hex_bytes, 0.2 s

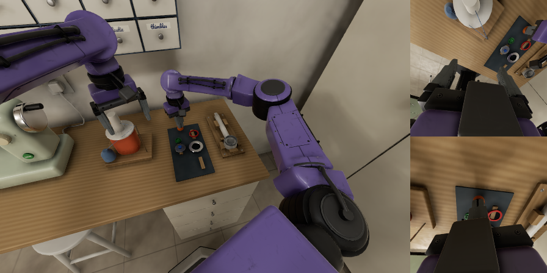R -115 506 526, 0 100 0, 84 0 55, 2. L -216 315 338, 0 100 0, 82 0 57, 94. Camera 553, 0 75 67, 100 0 0

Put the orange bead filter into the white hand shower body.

6EB8AC690800800800FF6800800800800800800000
